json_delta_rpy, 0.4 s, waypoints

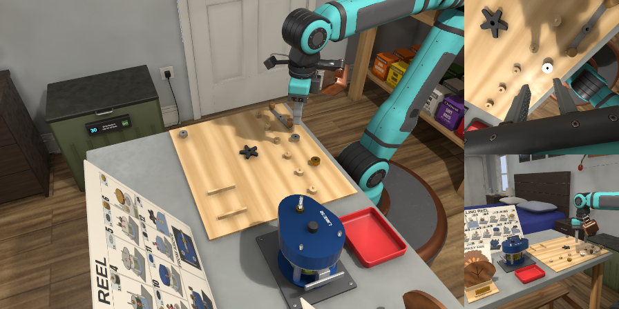R 350 33 958, 0 1 -100, -59 -81 -1, 38. Camera 750 708 1510, -22 -71 -66, -94 34 -4

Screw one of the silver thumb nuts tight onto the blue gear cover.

{"arm": {"position": {"x": -5.1, "y": -13.4, "z": -83.4}, "rotation": {"roll": -0.5, "pitch": 0.0, "yaw": 3.6}}}
